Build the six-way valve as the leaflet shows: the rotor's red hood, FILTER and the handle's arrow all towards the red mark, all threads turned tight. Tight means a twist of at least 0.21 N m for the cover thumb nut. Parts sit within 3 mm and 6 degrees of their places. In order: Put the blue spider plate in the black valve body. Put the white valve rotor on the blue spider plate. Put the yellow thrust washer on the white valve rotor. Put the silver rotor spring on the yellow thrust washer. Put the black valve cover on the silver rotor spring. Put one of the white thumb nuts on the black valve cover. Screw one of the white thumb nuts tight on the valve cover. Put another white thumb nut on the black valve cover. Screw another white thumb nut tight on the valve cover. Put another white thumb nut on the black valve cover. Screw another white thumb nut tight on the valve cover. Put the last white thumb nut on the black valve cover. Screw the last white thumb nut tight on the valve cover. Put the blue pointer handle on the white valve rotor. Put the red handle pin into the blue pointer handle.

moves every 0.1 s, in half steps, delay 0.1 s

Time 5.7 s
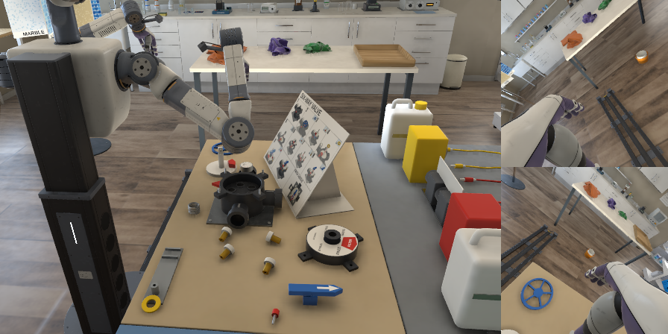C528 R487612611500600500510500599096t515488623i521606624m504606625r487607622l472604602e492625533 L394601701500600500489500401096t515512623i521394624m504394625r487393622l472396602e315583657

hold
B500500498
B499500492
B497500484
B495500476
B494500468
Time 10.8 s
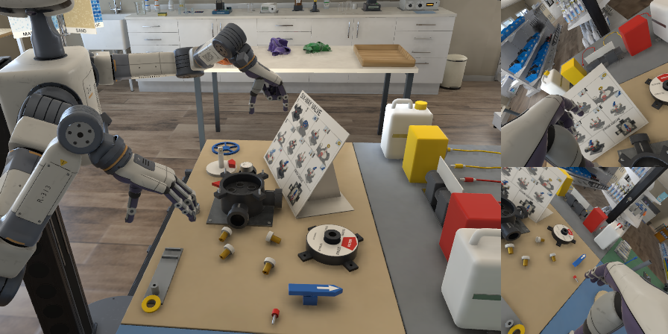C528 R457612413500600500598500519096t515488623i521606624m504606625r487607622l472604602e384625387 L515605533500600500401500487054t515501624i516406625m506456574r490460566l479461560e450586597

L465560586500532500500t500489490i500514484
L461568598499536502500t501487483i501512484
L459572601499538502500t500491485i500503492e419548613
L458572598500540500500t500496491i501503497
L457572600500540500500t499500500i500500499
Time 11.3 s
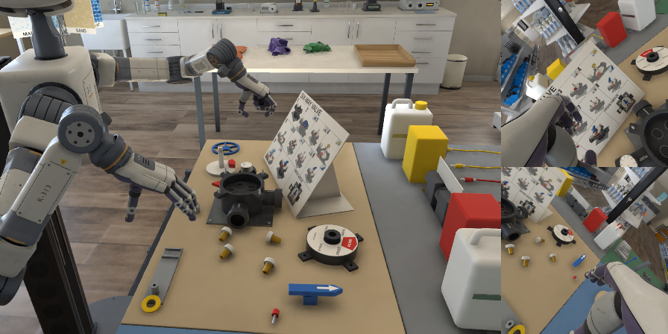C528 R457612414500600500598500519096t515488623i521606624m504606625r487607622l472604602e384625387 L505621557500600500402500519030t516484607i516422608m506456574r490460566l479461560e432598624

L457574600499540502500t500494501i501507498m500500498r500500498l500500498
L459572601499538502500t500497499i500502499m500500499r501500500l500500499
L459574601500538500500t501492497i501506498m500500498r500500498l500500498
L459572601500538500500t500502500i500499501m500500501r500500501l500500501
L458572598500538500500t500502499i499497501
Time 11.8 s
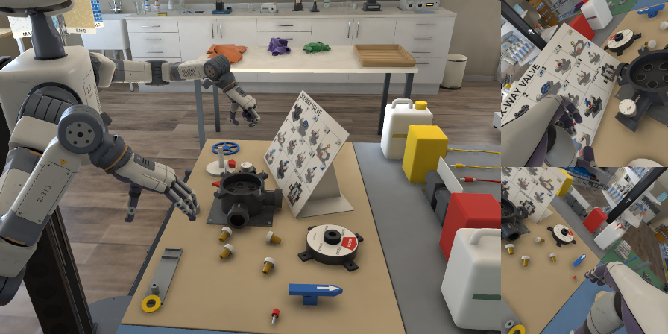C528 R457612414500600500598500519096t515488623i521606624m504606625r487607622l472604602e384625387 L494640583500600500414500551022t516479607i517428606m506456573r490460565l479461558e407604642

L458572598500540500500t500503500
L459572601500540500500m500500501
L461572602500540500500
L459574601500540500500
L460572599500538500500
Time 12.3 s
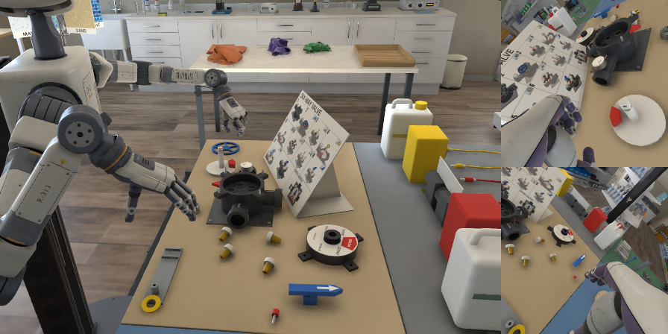C528 R457612414500600500598500519096t515488623i521606624m504606625r487607622l472604602e384625387 L483659609500600500437500577027t516482607i516424607m506456574r490460566l478461559e391606648

L459570597500538500500e485508503
L465562586500536500500e497508498
L471552569500528500500
L480542546502520501500
L489536526
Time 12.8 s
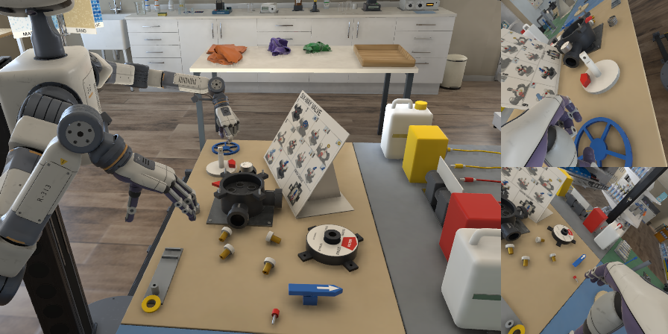C528 R457612414500600499598500519096t515488623i521606624m504606625r487607622l472604602e384625387 L475674628500600500459500591027t516482607i516424607m506456574r490460566l478461559e389609647

L498526508500504500500
hold
L500502500
hold
hold
hold
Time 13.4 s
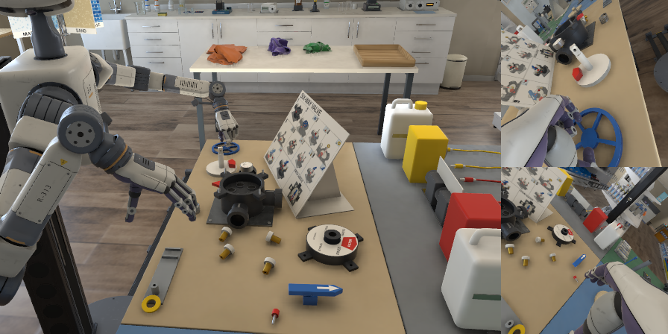C528 R457612414500600499598500519096t515488623i521606624m504606625r487607622l472604602e384625387 L474677629500600499461501592027t516482607i516424607m506456574r490460566l478461559e390610647

L500504500
L500510500502500501500
L500512500
L500512500
L500512500
L498514499
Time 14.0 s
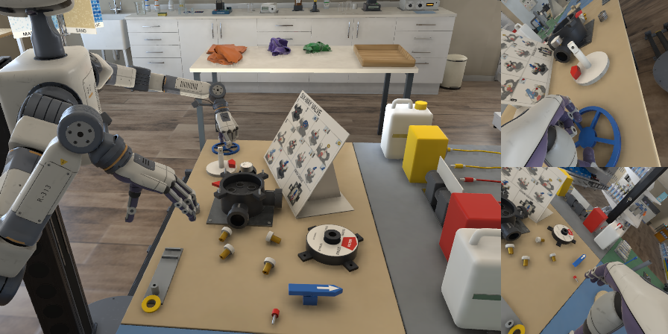C528 R457612414500600499598500519096t515488623i521606624m504606625r487607622l472604602e384625387 L474680630500600500461500592027t516482607i516424607m506456574r490460566l478461559e391611646

L500514500
L500512500
L500512500
L500512500
L500512500
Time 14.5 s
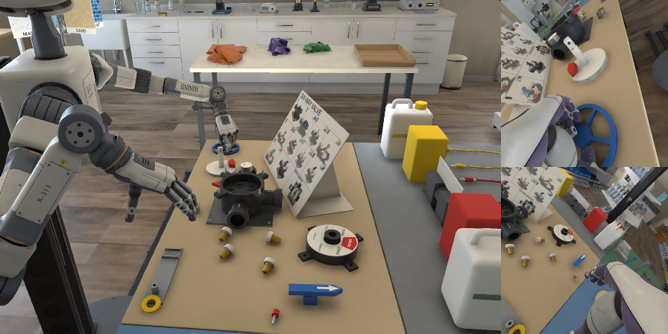C528 R457612414500600499598500519096t515488623i521606624m504606625r487607622l472604602e384625387 L474683629500600500461500592027t516482607i516424607m506456574r490460566l478461559e391613645

L500500500
hold
hold
hold
hold
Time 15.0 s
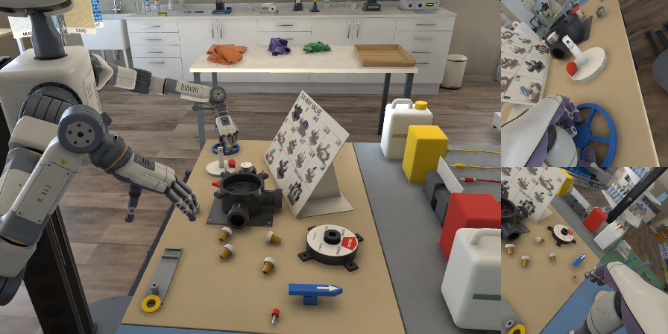C528 R457612413500600500598500519096t515488623i521606624m504606625r487607622l472604602e384625387 L474683629500600500461499592027t516482607i516424607m506456574r490460566l478461559e391613645

hold
Lt500497500i500503500
R502500501 Lt501495500i501505500
hold
Li500505501
Li500505501
Li500505500
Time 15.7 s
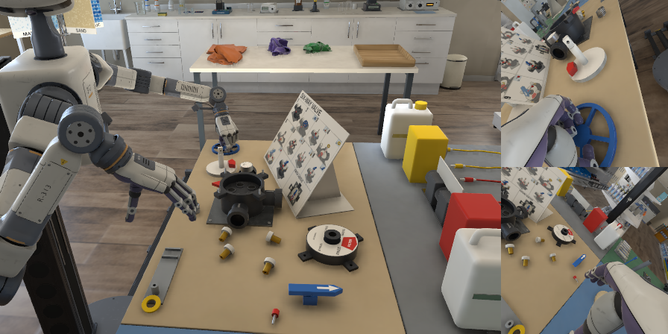C528 R457612414500600499598500519096t515488623i521606624m504606625r487607622l472604602e384625387 L474683629500600500461499592020t517478607i517430608m506456574r490460566l478461559e391613645

Lt499503500i500501499
Lt500498499i501504498m500500499r500500499l500500499
Lt500496499i501505498m500500497r500500497l501500497
hold
Lt500498499i500503499m500500497r500500497
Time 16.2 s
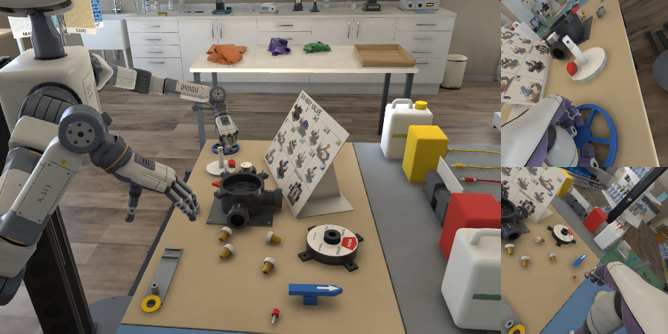C528 R457612414500600499598500519096t515488623i521606624m504606625r487607622l472604602e384625387 L474683629500600500461500592017t517477607i517433608m506456572r490460564l479461557e391613645

Lm500500497r500500497l500500498
Lm500500497l500500498
Lt499499499m500500497r500499498
L502496501l500499499
L502484501
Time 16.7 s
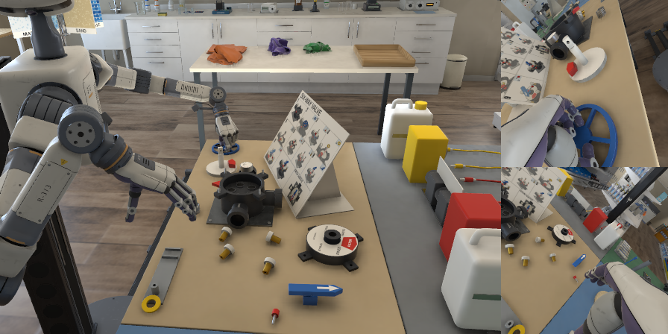C528 R457612414500600499598500519096t515488623i521606624m504606625r487607622l472604602e384625387 L474683629500600500461500592018t517477607i517433608m506456568r490460561l479460555e391613645

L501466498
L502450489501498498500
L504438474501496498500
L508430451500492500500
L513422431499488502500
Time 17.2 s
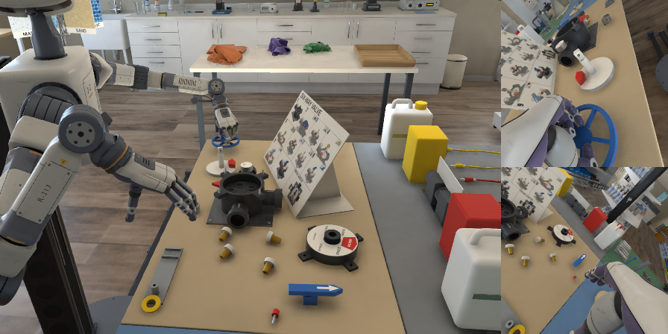C528 R457612414500600499598500519096t515488623i521606624m504606625r487607622l472604602e384625387 L475670624500600501458499591018t517477607i517433608m506456567r490459560l478460554e389608648

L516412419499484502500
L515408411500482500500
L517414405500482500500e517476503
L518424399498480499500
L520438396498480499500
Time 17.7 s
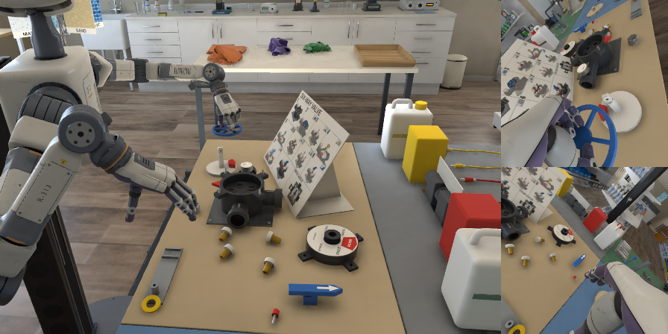C528 R457612414500600499598500519096t515488623i521606624m504606625r487607622l472604602e384625387 L479648602500600501445499583015t516476606i518435607m506456567r490459560l478460554e392603649

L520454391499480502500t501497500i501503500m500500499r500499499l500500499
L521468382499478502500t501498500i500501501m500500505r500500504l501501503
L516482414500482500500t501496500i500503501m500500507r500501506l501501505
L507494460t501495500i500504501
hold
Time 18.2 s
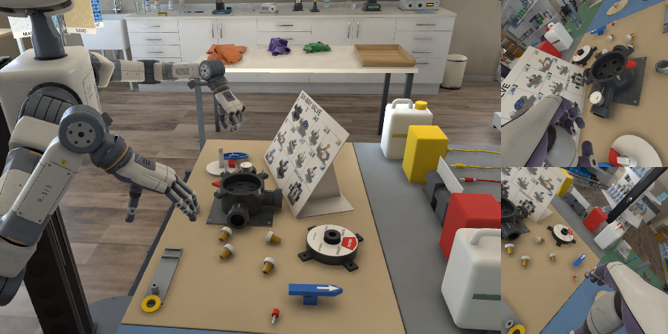C528 R458613413500600499598500519096t515488623i521606624m504606625r487607622l472604602e384625387 L484641579500600501433499574009t517472606i518438608m506457573r490460565l479461559e403604644

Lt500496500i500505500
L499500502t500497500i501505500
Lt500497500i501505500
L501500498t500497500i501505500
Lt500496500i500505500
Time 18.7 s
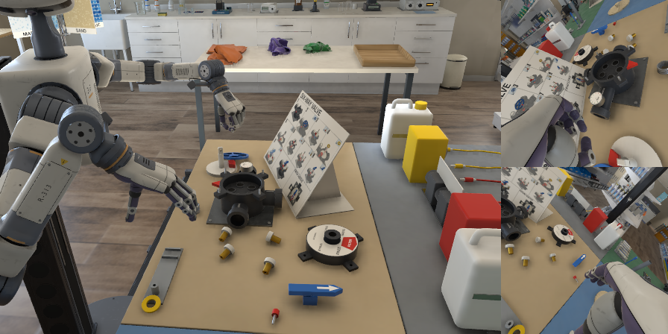C528 R458612414500600499598500519096t515488623i521606624m504606625r487607622l472604602e384625387 L484641579500600501433499574000t518466606i519446608m506456574r490460566l479461559e403604644

Lt500496500
Lt500496500
L500504504499494502500t499509500i498485499
L502514513498484503500t499519500i497476500
L503530527496470507500t498518501
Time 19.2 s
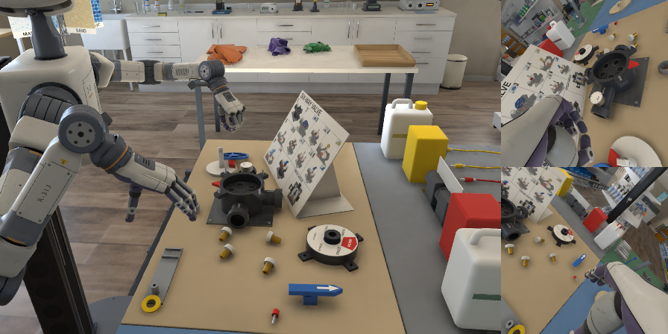C528 R458612414500600500598500519096t515488623i521606624m504606625r487607622l472604602e384625387 L484642580499600500430499571010t517471607i518436608m506456574r490460566l479461559e402605645

L504548544492454509500t499510500
L504560556488440512500t500504500i500496499
L505566563486434512500
L504570565484430511500t500501500
L504570565483428509500
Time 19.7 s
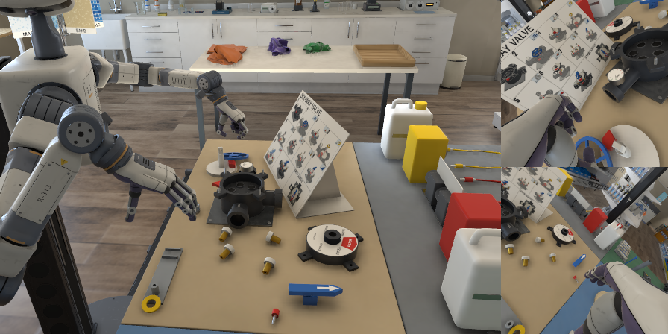C528 R458612414500600500598500519096t515488623i521606624m504606625r487607622l472604602e384625387 L484657594491599487404495528027t517482607i516424607m506456574r490460566l479461559e393608647

L502566559483434506500
L502556552485444505500
L502544536489460503500
L502538520496478500500
L500530507498490499500
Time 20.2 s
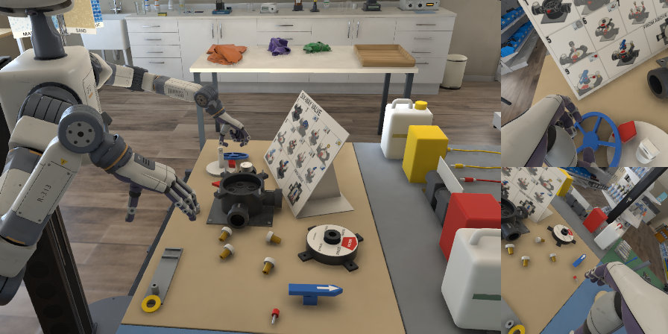C528 R457612414500600500598500519096t515488623i521606624m504606625r487607622l472604602e384625387 L485671605497596472401492486027t516482607i516424607m506456574r490460566l479461559e387611647

hold
hold
hold
L499512495
L498524492502502501500
L498528492
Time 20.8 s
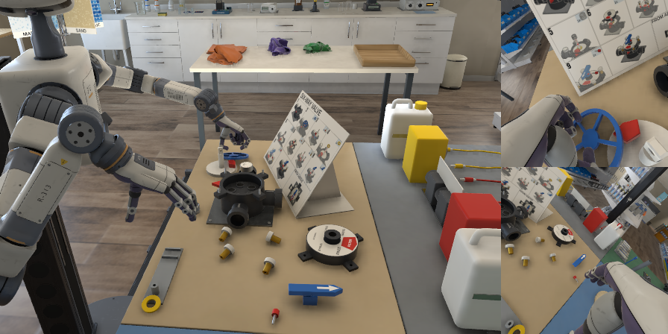C528 R457612414500600499598500519096t515488623i521606624m504606625r487607622l472604602e384625387 L485674604497596472401493484027t516482607i516424607m506456574r490460566l479461559e387613646

L500520493
L499516495
L499514495
L499510497
Le503494502
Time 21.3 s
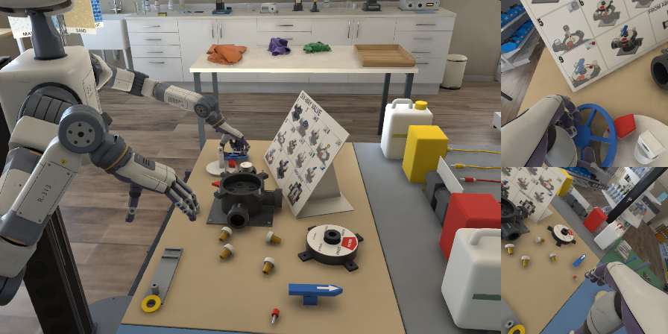C528 R457612414500600499598500519096t515488623i521606624m504606625r487607622l472604602e384625387 L485679602497596473401492485027t516482607i516424607m506456574r490460566l479461559e387615645

hold
Lt501495500i500505501
hold
Li500505500
Li501505500
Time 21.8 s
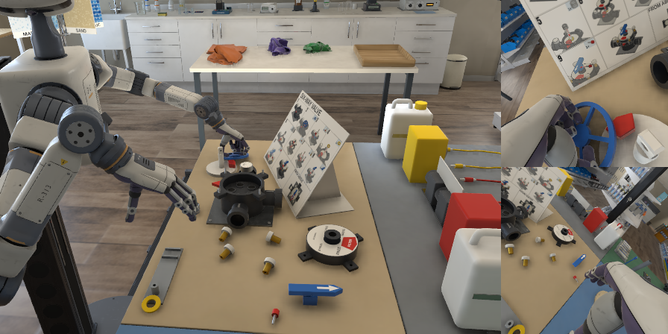C528 R458612414500600499598500519096t515488623i521606624m504606625r487607622l472604602e384625387 L485679602497596473401492485021t517478607i517428608m506456574r490460566l479461559e388614646

Lt500499500i501505500
Lt500502500i501505500
Lt500501499i500501499
Lt500497499i500502499m500500499r500500499
Lt500495498i500503498m500500497r500500497l500500497
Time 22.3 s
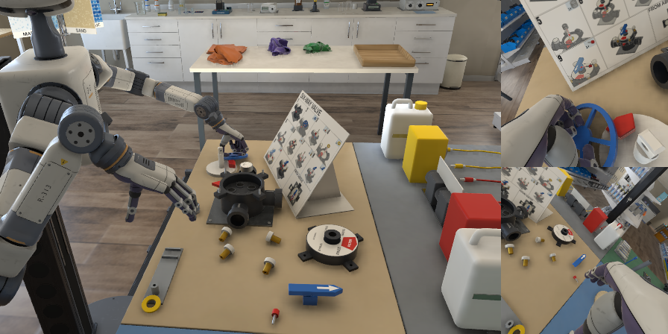C528 R458612414500600499598500519096t515488623i521606624m504606625r487607622l472604602e384625387 L485679602497596473401492485019t517479606i517433608m506456574r490460566l479461559e388614646

Lt500497500i500503499
Lt500497499i501505498m500500497r500500497
Lm500500497r500500497l500500498
Lm500500497r500500497l500500498
Li501506498m500500497r500500497l500499498
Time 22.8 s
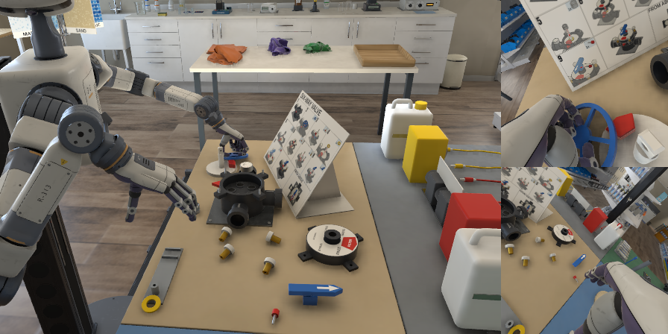C528 R457612414500600499598500519096t515488623i521606624m504606625r487607622l472604602e384625387 L485679602497596473401492485017t517476607i517432608m506456570r490460562l479460556e388614646

Lt499497499m500500497r500499497l501499498
Lm500500497l500499498
Lm500500497l500499498
L500498500r499499498
L500486500i501507497m500499498l500499498
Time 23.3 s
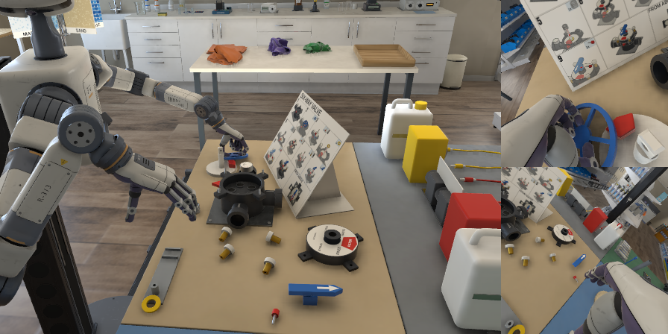C528 R457612414500600499598500519096t515488623i521606624m504606625r487607622l472604602e384625387 L485679602497596473401492485017t517476607i517432608m506456565r490459558l478459552e388614646

L500468500t499496498
L500442500r500499499
L500420500m500499499
L502408497r500498499
L502410489501502503500
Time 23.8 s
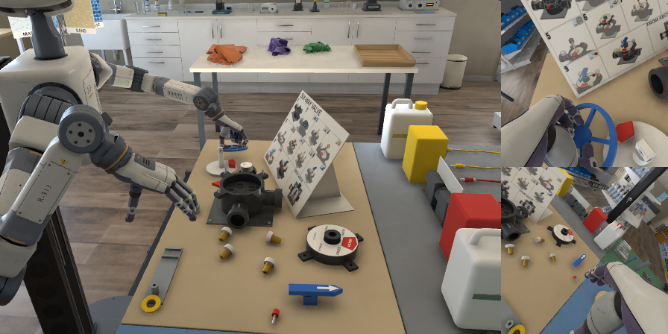C528 R457612414500600499598500519096t515488623i521606624m504606625r487607622l472604602e384625387 L485666602497596473401493485018t517476607i517432608m506455563r490458556l478458551e387609648

L503428472502506501500t500495498i501508497
L505448452504510500500
L510472424507516500500t500494497i501509496
L513486403510520499500
L514498383510524499500i502509496e577526460
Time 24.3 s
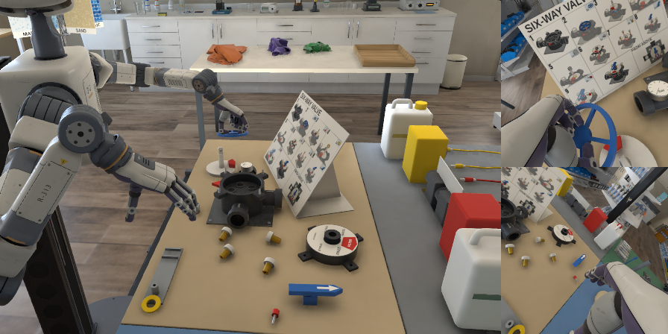C528 R457612414500600499598500519096t515488623i521606624m504606625r487607622l472604602e384625387 L486652591495597477400493493018t517476607i517432608m506454563r490457556l478458551e396610645

L515500369513526498500e588526450
L516500363513528498500t500493497e595526438
L516498363513528498500e594524428
L516498363514528496500e592518419
L515500365512528495500e588512415
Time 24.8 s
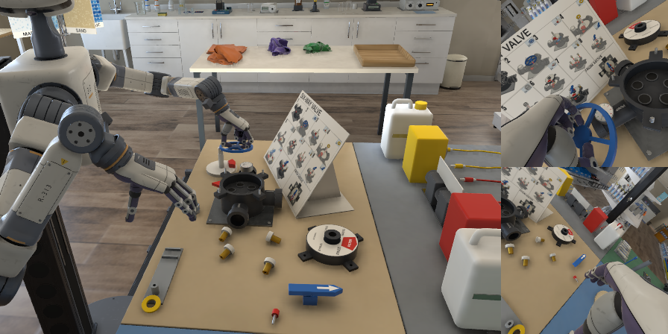C528 R458612414500600499598500519096t515488623i521606624m504606625r487607622l472604602e384625387 L490651558492599490401494516018t517476607i518432608m506454563r490457556l478458551e420615629

L514500366512526495500e582508409
L514500371510526494500e574504407
L511498388510522494500e559500416
L508502412508518495500e543500430
L505510445504512498500e524500456
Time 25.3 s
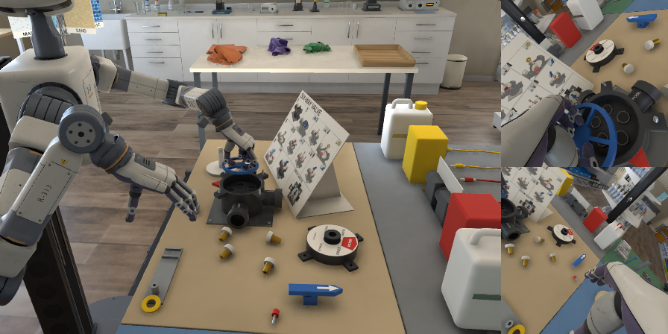C528 R458612413500600499598500519096t515488623i521606624m504606625r487607622l472604602e384625387 L493651526495600502407495537018t517476607i518432608m506454563r490457556l478458551e437616607

L503522472501506498500
L501532491501502498500
L499536497
L500524500
hold
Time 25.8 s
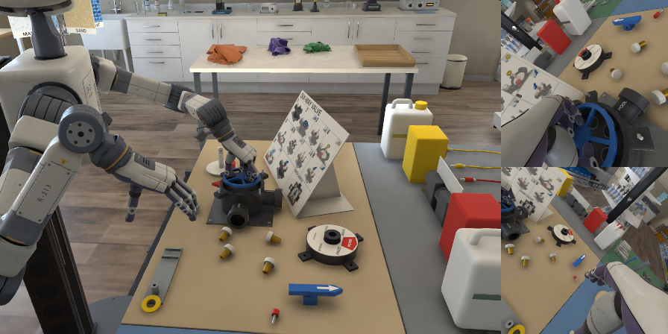C528 R458612414500600499598500519096t515488623i521606624m504606625r487607622l472604602e384625387 L494658521496600503409495541018t517476607i518432608m506454563r490457556l478458551e437619603

hold
hold
L499506502500498500500
L499514502501494498500
L500520500
L500520500
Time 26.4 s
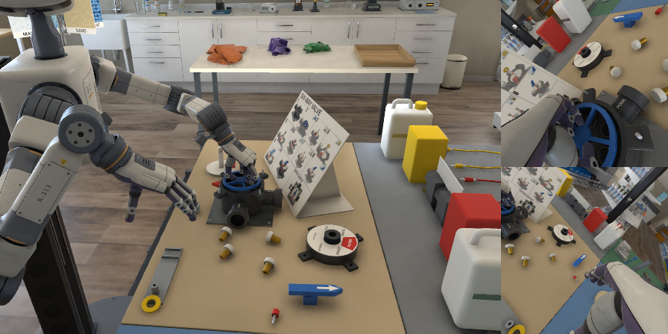C528 R458612414500600499598500519096t515488623i521606624m504606625r487607622l472604602e384625387 L494660521497600504408496538018t517476607i518432608m506454563r490457556l478458551e437620603

L500524500
L500528500
L500524500
L502518501
hold
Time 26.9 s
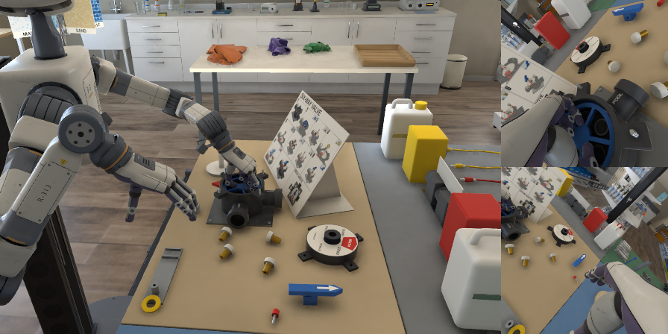C528 R458612414500600499598500519096t515488623i521606624m504606625r487607622l472604602e384625387 L494666521497600504408496538018t517476607i518432608m506454563r490457556l478458551e435623603

L500504500
hold
hold
Lt500497498i500505498
Lt500499500i500501500
Lt500502500i500498500
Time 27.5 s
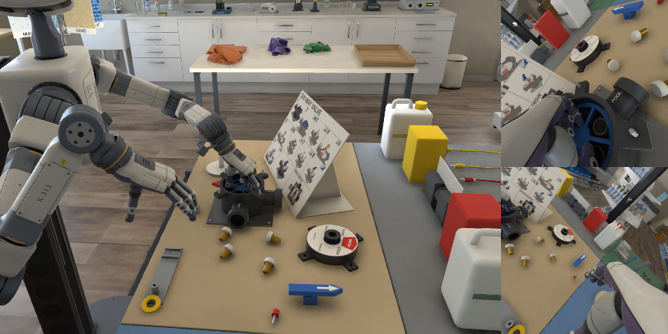C528 R457612414500600499598500519096t515488623i521606624m504606625r487607622l472604602e384625387 L494667521497600504408496538018t517476607i517432608m506454563r490457556l478458551e435623603

Lt499505501i500496500
Lt498507500i499492500m500501503r500501502l500501501
Lt499504500i499493500m500501506r500500504l501503503
Lt500501499i499494499r500501505l500501504
Lm500500506r500503505l500501503
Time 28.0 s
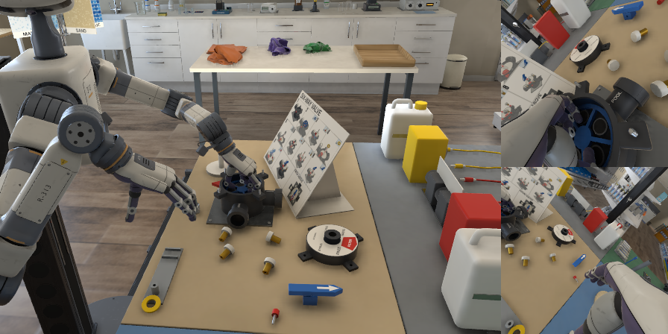C528 R457612414500600499598500519096t515488623i521606624m504606625r487607622l472604602e384625387 L494667521497600504408496538027t516482607i517424608m506456568r490457559l478460553e435623603

L500492500i499498500m500501505r500503504l500501506
L500476500m500501505r500502503
L500456500i499500500r500499503
L500440500i500502500r500500502
L500440500r500500502e519468504
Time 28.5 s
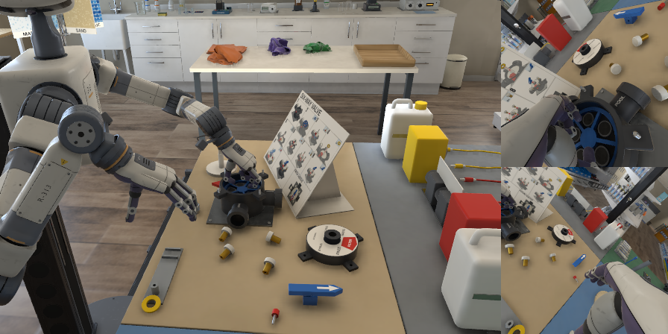C528 R458612414500600499598500519096t515488623i521606624m504606625r487607622l472604602e384625387 L494659521497600504408496538027t516482607i516423607m506457574r490460565l478461559e437620603

L500450500r500500501
L502470501
L501486498
hold
L500500500
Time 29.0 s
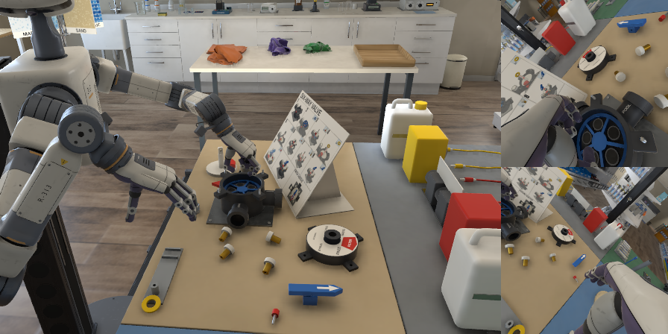C528 R458612414500600499598500519096t515488623i521606624m504606625r487607622l472604602e385625387 L494652521497600504408496538026t516482607i516424607m506457574r490460566l478461559e439616603

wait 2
Lt500502504i500497506m500500505
Lt501509513i501488515m499498521
Lt501519517i505477517m499478542
Lt497525512i505478510m500445544
Lt499520504i506485502m501446529
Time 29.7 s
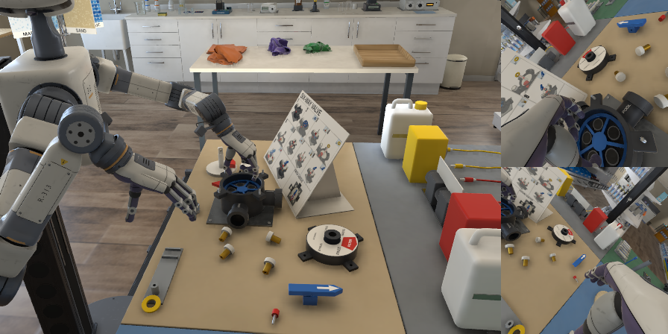C528 R458612414500600499598500519096t515488623i521606624m504606625r487607622l472604602e385625387 L494652521497600504408496538066t517500624i520401625m505436616r490460566l478461559e439616604

Lt499512500i504493499m501459509
Lt500505499m501482500
hold
hold
L496498511500490500500t500491501i500505501m500506500
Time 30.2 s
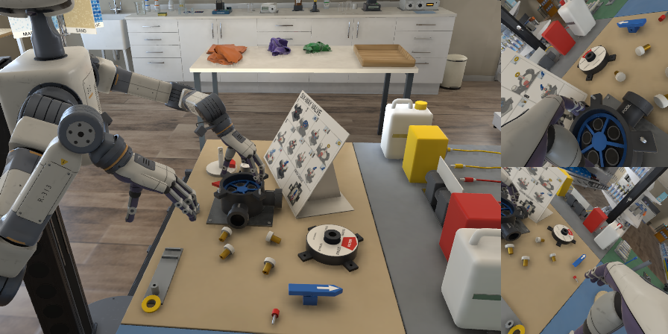C528 R458612414500600499598500519096t515488623i521606624m504606625r487607622l472604602e385625387 L494652521497600504408496538096t515511623i524394624m506394625r490460566l478461559e439616604

L491494527500476500500t500484501i500512501m500512500
L486488547500458500500t500485501i500513501m500512500
L479484562498446499500t500488500i500511500m500512500
L477482575498436499500t500487500i500511500m500512500
L475484581500430500500t500486500i500511500m500512500
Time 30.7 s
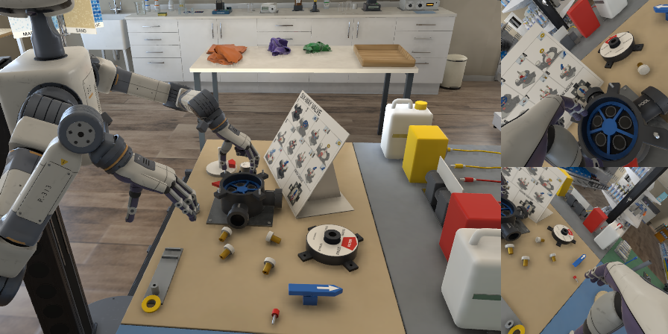C528 R457612414500600500598500519096t515488623i521606624m504606625r487607622l472604602e385625387 L490649533497600501400497501065t515492624i523412626m506412625r490460566l478461559e435618608

L474488582501426498500t500493500i500511500m500512500e484506519
L474492582501426498500t500497500i500510500m500507500e485506517
L473496581501426498500t500498500i500505500m500505500e486508512
L473498581502428501500i500504500m500504500e496476526
L473500581502428501500t500501500i500501500m500501500e512416547
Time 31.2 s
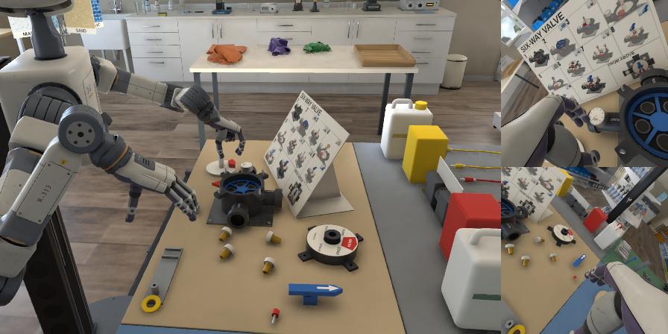C528 R457612414500600500598500519096t515488623i521606624m504606625r487607622l472604602e384625387 L483647554498600499420498441044t515483624i523424626m506424625r490460566l478461559e431619614

L475502585503426499500t500496499i500504499m500503499r500500499e519382551
L474504587503424499500t499500500i500501500m500501500r500500501e513380545
L473504584503426499500t500495500i500503500m500503500r500500499e503406534
L475504581502428501500t500491499i500504499m500504499r500500497l501499498e495428527
L477506575502434501500t500499500i500499500m500499500r500500501l501500500e490446524
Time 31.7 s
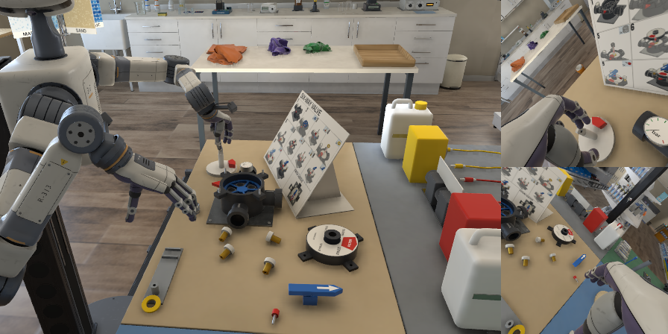C528 R457612414500600499598500519096t515488623i521606624m504606625r487607622l472604602e384625387 L476648575501600499471500404035t515478624i523428625m506428625r490460565l478461559e433594625

L482506559500448500500t500503500r500500501e490464517
L486508543500462500500m500497501e494472510
L493516524502478501500e500480504
L498520511502490501500t500501500e504490498
L499514502
